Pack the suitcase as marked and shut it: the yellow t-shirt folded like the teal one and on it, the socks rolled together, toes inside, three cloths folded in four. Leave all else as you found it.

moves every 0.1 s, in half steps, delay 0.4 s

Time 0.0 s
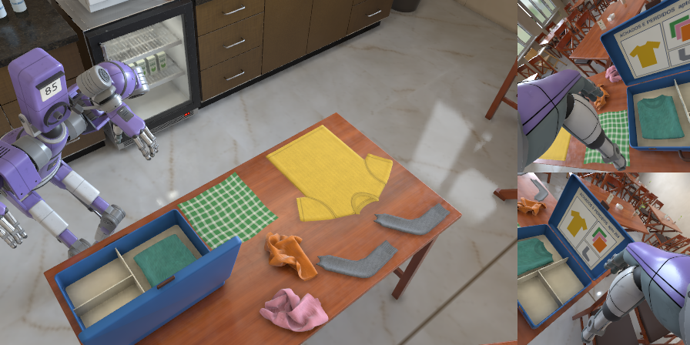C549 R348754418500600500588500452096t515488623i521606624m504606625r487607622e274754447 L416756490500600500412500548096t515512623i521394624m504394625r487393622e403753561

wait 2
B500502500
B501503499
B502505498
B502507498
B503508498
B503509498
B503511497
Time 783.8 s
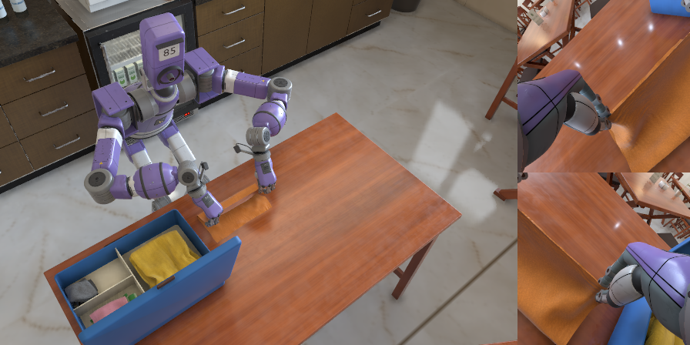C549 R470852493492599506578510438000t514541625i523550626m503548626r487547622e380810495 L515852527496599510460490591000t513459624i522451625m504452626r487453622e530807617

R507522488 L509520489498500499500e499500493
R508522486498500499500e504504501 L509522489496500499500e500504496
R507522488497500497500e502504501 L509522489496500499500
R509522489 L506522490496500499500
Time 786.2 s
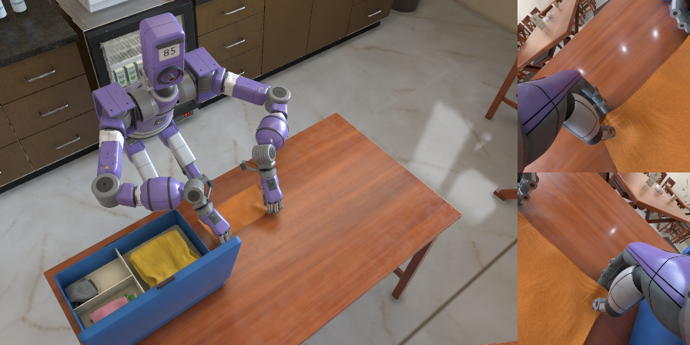C549 R477865484497600502578503438023t515528624i521566625m504566625r487565622e383816496 L521865517498600503461497592022t515472624i521435625m504434625r487435621e529813612

R503468497 L504468495
R503464497 L501466496
R503476499 L501476498
hold
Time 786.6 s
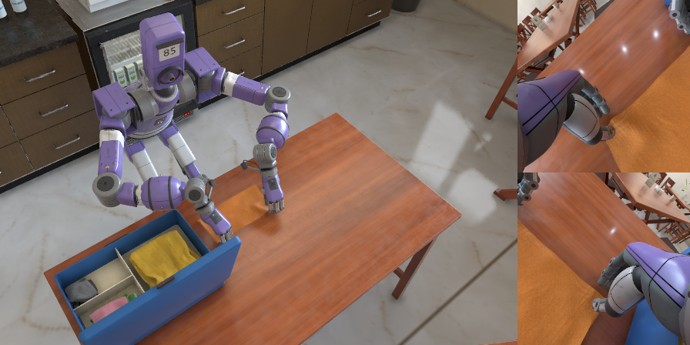C549 R478862483497600502578503438023t515528624i521566625m504566625r487566622e384816496 L522862516498600503461497592022t515471624i521435625m504434625r487434621e529812612

hold
hold
R503484503500496500500t500496500i500503500m500504500r500504500 L503484503500502500500t500504500i500496500m500496500r500496500
R507468509499492497500e501480498 L508468507498506499500e504480510
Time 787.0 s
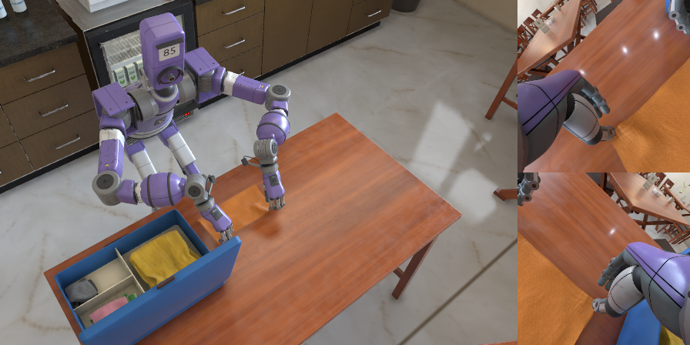C549 R479856483497600502578503438023t515528624i521566625m504566625r487566622e385813496 L522856515498600503461497592022t515471624i521435625m504434625r487434621e529810611

R509452515497490497500 L511452511496510499500e507474520
R511446515497490497500 L511446511496512499500
R510454513499490497500 L509454510496510499500
R507464509499492497500 L508466507498508499500
R502484505 L505482504
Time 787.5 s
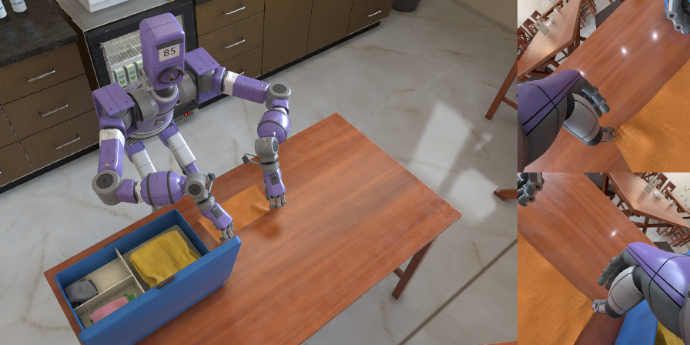C549 R480852484498600501580502441029t515525624i521568625m504569625r487569622e385809495 L523851516499600502463498593028t515475624i521432625m504431625r487431621e530806613

L502494501
hold
hold
R504500506500492500500t500497500i500504500m500503500r500503500 L502498505500502500500
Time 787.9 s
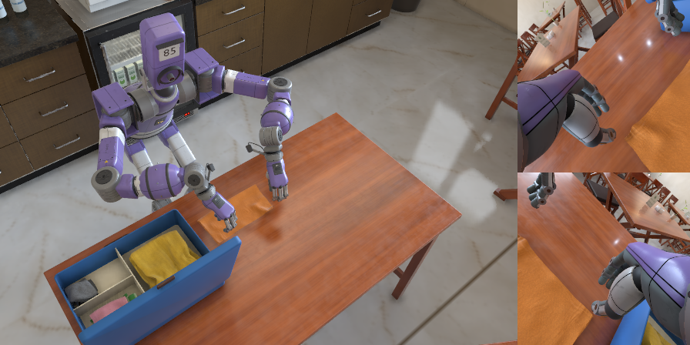C549 R482843487500600500584500446030t515524624i521569625m504570625r487570622e386807495 L525843518500600500470500595030t515475624i521431625m504430625r487430621e530804615

R508500516500482500500t500491500i500509500m500509500r500509500 L506494511498506499500
R512502524500474500500t500486500i500514500m500513500r500512500 L510490517498510499500
R513506527500468500500r500511500 L513488522498510499500
R514508529500466500500 L513486522497510501500
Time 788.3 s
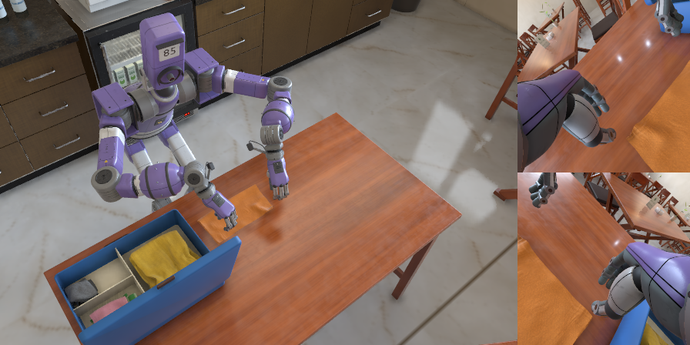C549 R482842487500600500584499447030t515524624i521569625m504570625r487570622e386807495 L525842519500600500470500595030t515475624i521431625m504430625r487430621e530804616

R514508529502466501500 L513486522496510500500
R512510529502466501500e508502501 L511488522496510499500
R510510528500466500500 L510486523498510499500
R509510525500468500500 L510486523498510499500
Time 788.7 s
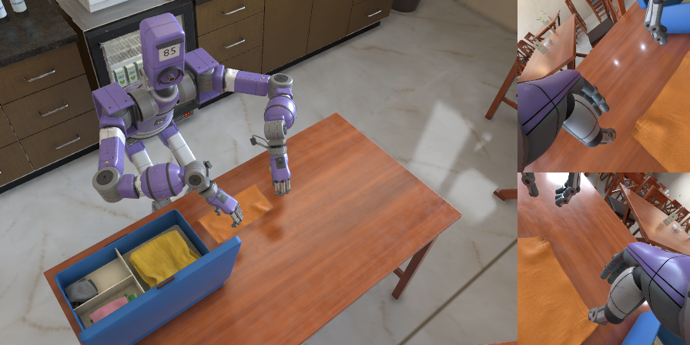C549 R485843493500600499595499469057t515511624i521583625m504583625r487583622e387808496 L528839523500600498478502597030t515475624i521431625m504430625r487430621e531803621

R511512526500468500500 L510486523498512499500
R508514527500466500500 L508488523498512499500
R508514527500466500500 L507488520497510501500
R508514529501466498500 L506488522497510501500
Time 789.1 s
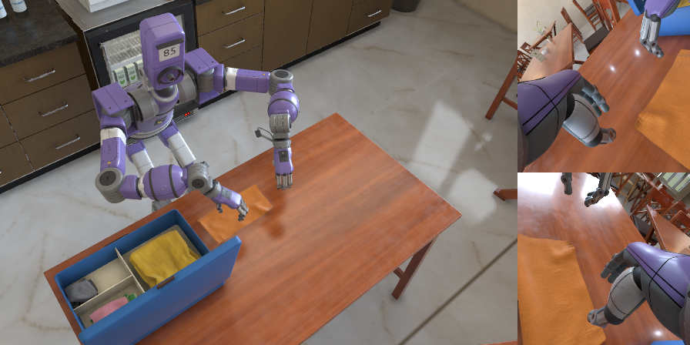C549 R487845499500600500600500494058t515510624i521583625m504583625r487584622e390810496 L530836528501600496485504599030t515475624i521431625m504430625r487430621e532803627

R507516531501466498500 L507488520498512499500
R507518531500466500500 L506486522498512499500
R506518528500468500500 L504488521499512502500
R504524527503466499500 L505488524499512502500e499492519
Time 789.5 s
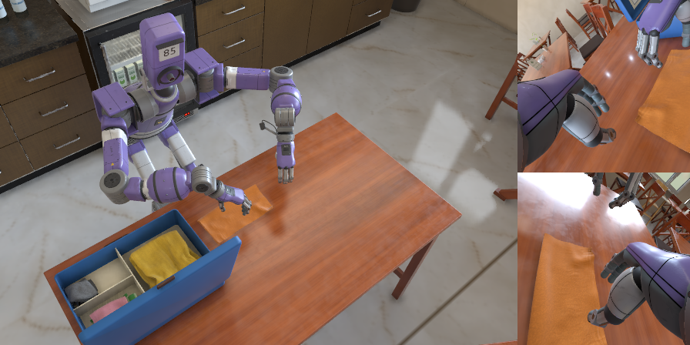C549 R489848505501600500598499519058t515510624i521583625m504583625r487584622e393813497 L532834533500600494494506600030t515475624i521431625m504430625r487430621e532803633

R504528521503466499500 L505488524498512499500
R502534516500468500500 L504486527498510499500
R501540509500472500500 L505486530497510501500
R500544504500484500500e509518506 L505486530499510502500
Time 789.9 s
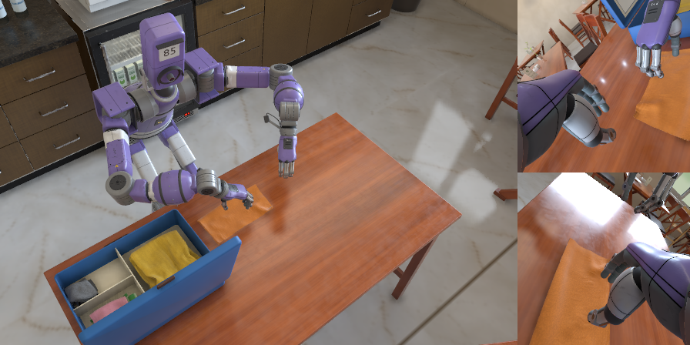C549 R490853512501600501590499544058t515510624i521583625m504583625r487584622e396816498 L533831538499600493503507600030t515475624i521431625m504430625r487430621e532803637

R500544500e501514503 L503492525500508500500
R500528500 L503494514
L500498504500502500500
R500500500
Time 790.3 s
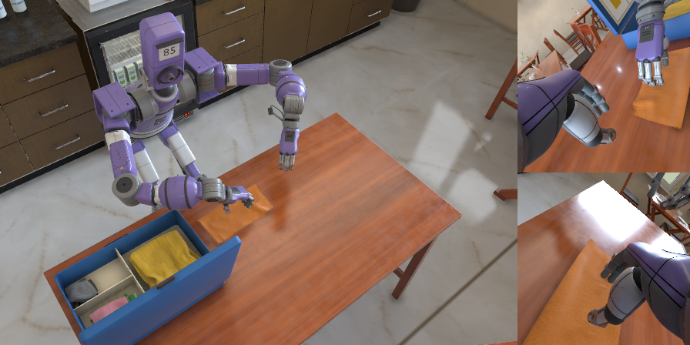C549 R491861514501600501580498561058t515510624i521583625m504583625r487584622e400821500 L534828544499600491511509599030t515475624i521431625m504430625r487430621e531802642

hold
hold
R500504500
R500510500
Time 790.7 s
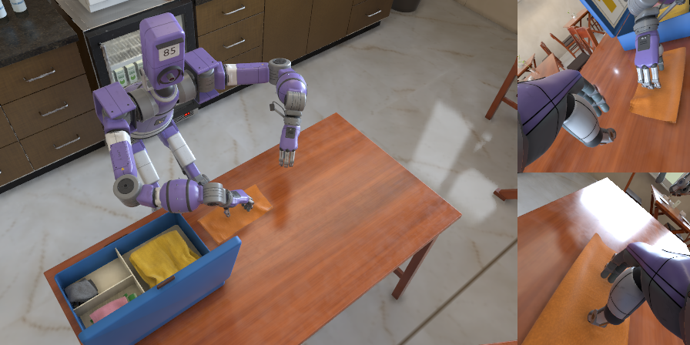C549 R491865514501600501580498560058t515510624i521583625m504583625r487584622e400822500 L534827546499600491513509599030t515475624i521431625m504430625r487430621e531802644

R500510500
R500508500
hold
R500502500
hold
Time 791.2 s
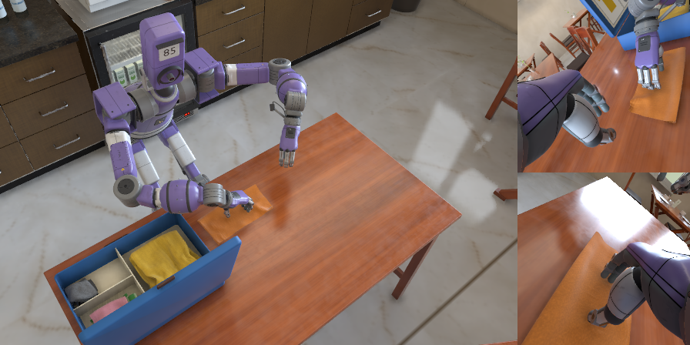C549 R491866514501600501580499560058t515510624i521583625m504583625r487584622e400823501 L534827546499600491513509599030t515475624i521431625m504430625r487430621e531802644

hold
Rt500506500i500494500m500495500r500495500
hold
Rr500495500
Rt500505500i500495500m500495500r500495500
Rt500505500i500496500r500495500
Ri500496500m500496500r500495500
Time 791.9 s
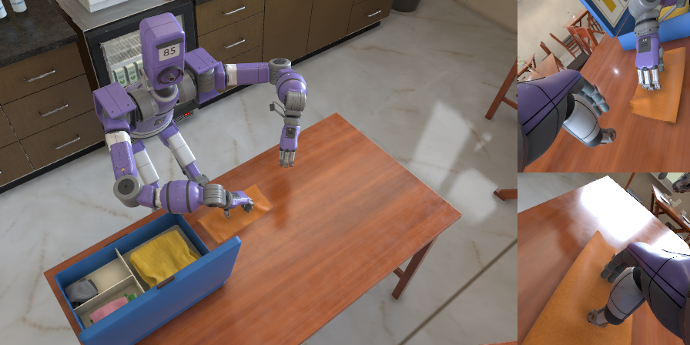C549 R491867514501600501580499560055t515511624i521581625m504581625r487582622e400823501 L534827546499600491513509599030t515475624i521431625m504430625r487430621e531802644

Rt500504500i500496500m500496500r500494500
Rt500504500i500496500m500496500r500494500
Rt500505500i500496500m500496500r500494500
Ri500496500m500496500r500494500
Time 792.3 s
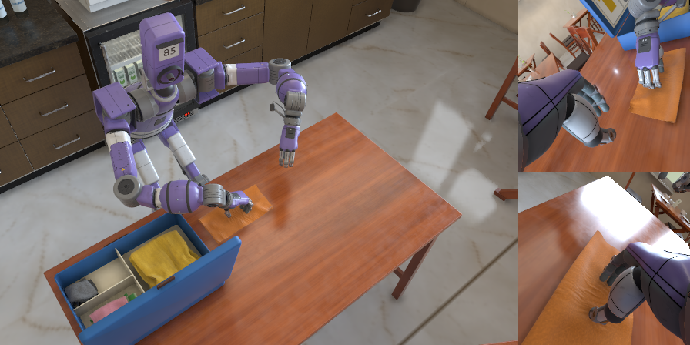C549 R491867514501600501580499560046t515515624i521575625m504576625r487576622e400823501 L534827546499600491513509599030t515475624i521431625m504430625r487430621e531802644

Rt500505500m500496500r500494500
Rt500505500i500496500m500496500r500494500
Rt500505500m500496500r500494500
Rt500505500i500496500m500496500r500494500
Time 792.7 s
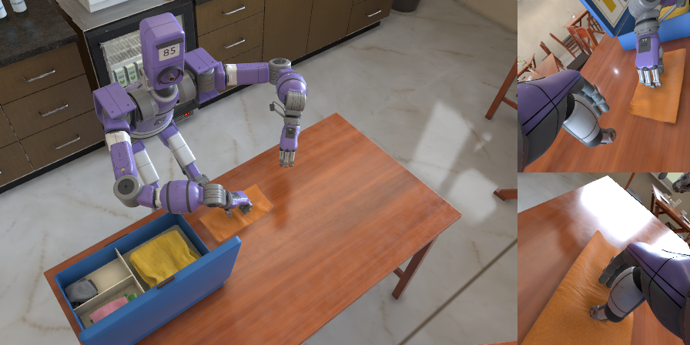C549 R491867514501600501580499560038t515518624i521570625m504571625r487569622e400823501 L534827546499600491513509599030t515475624i521431625m504430625r487430621e531802644

Rt500506500i500497500m500496500r500494500
Rt500506500i500496500m500496500r500494500
Rt500506500i500496500m500496500r500494500
Rt500506499i500496500m500496500r500494500
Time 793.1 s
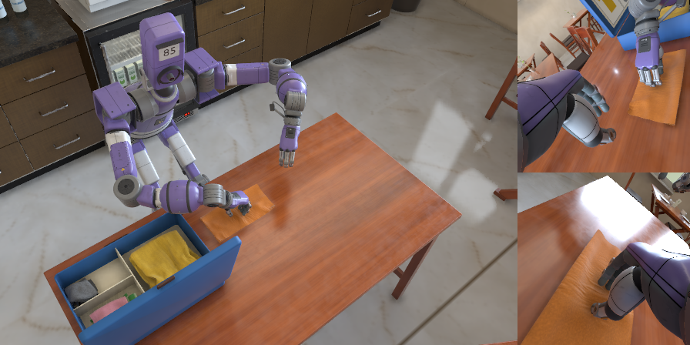C549 R491867514501600501580499560029t515522624i521566625m504566625r487561622e400823501 L534827546499600491513509599030t515475624i521431625m504430625r487430621e531802644

Rt500506499i500496500m500496500r500494500
Rt500506500i500496500m500496500r500494499
Ri500496500m500495500
Rt501505500i500496500
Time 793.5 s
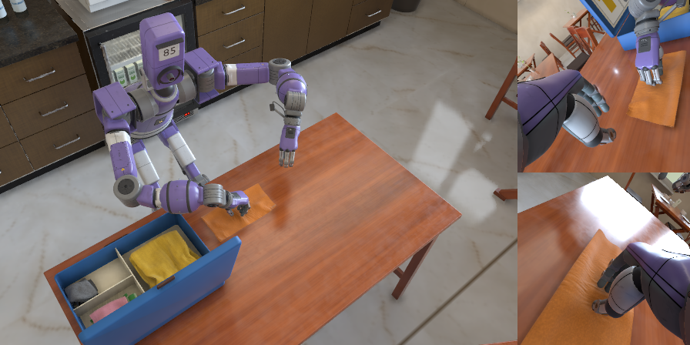C549 R491867514501600501580499560020t515527625i521562625m504561625r487555622e400823501 L534827546499600491513509599030t515475624i521431625m504430625r487430621e531802644

Rt501507500i500496500m500495500
Rt501507499i500496500m500495500
Rt500508499i500495500m500495500
Rt500507499i500495500m500495500
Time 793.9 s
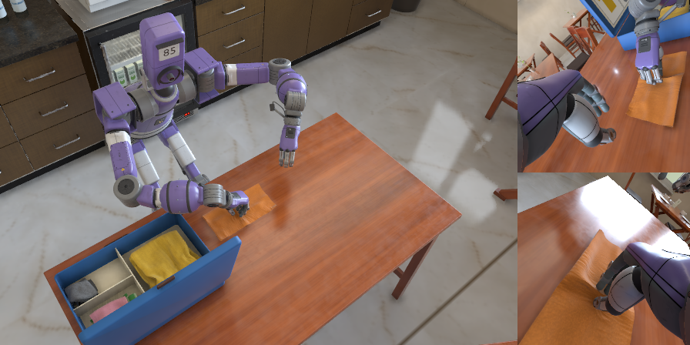C549 R491866514501600501580499560010t514532625i521557625m504556625r487547621e400823501 L534827546499600491513509599030t515475624i521431625m504430625r487430621e531802644

Ri500495499m500495500
Rt500504499i500497499m500499500
Rt501510497i500494498m500497498
Rt501515495i499492497m500496497
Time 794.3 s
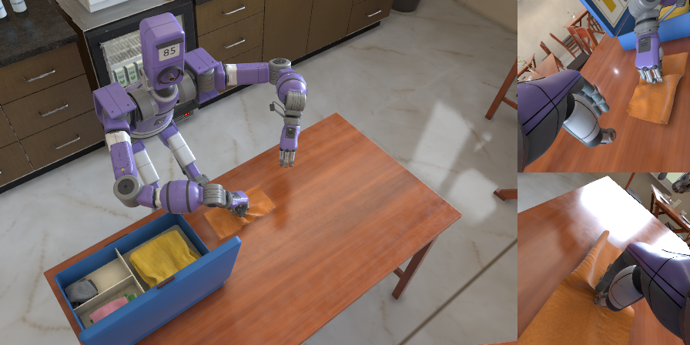C549 R491866514501600501580499560001t515536625i521553626m504551625r487547621e400823501 L534827546499600491513509599030t515475624i521431625m504430625r487430621e531802644

Rt502516495i499491497
hold
hold
hold
hold
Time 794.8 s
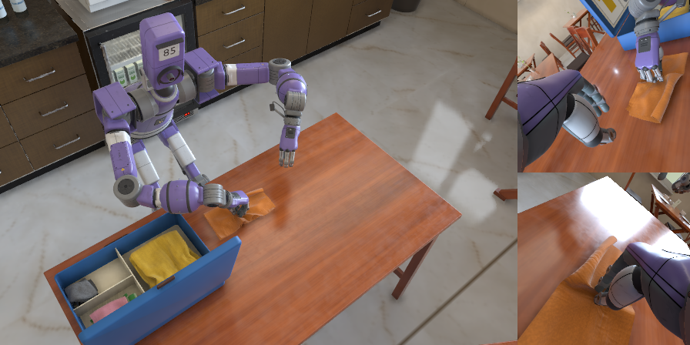C549 R491866514501600501580499560000t515536625i521551626m504550626r487547621e400823501 L534827546499600491513509599030t515475624i521431625m504430625r487430621e531802644

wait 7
R500498500
R500494500
R500486500
R500482500
R500480500
R500480500
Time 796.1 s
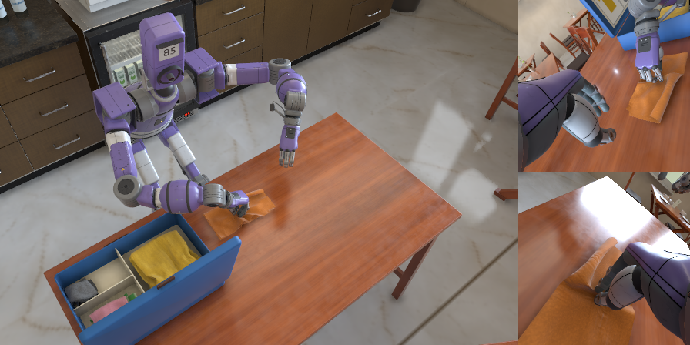C549 R491866514501600501580499560000t515536625i521550626m503550626r487547621e400822501 L534827546499600491513509599030t515475624i521431625m504430625r487430621e531802644

R500480500
R500480500
hold
hold
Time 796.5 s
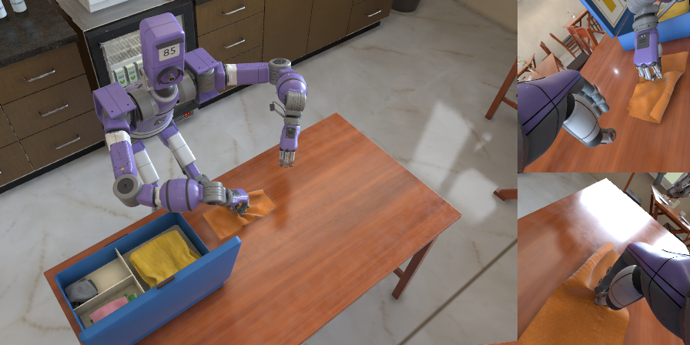C549 R491862514501600501580499560000t515536625i521550626m503550626r487547621e400821500 L534827546499600491513509599030t515475624i521431625m504430625r487430621e531802644

hold
R500500500
R500502500
R500510500
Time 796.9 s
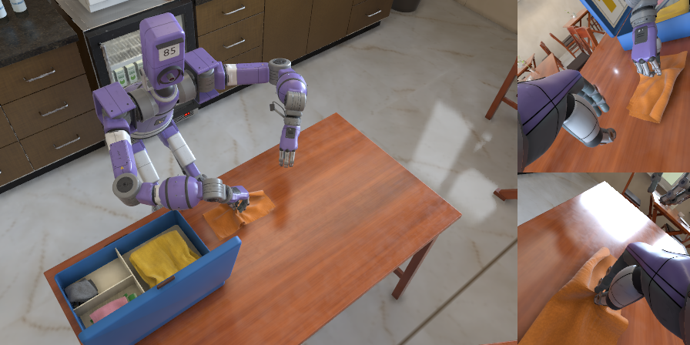C549 R491859514501600501580498560000t515536625i521550626m503550626r487547621e400819500 L534827546499600491513509599030t515475624i521431625m504430625r487430621e531802644

R500518500
R500522500
R500522500
R500520500
R501518498
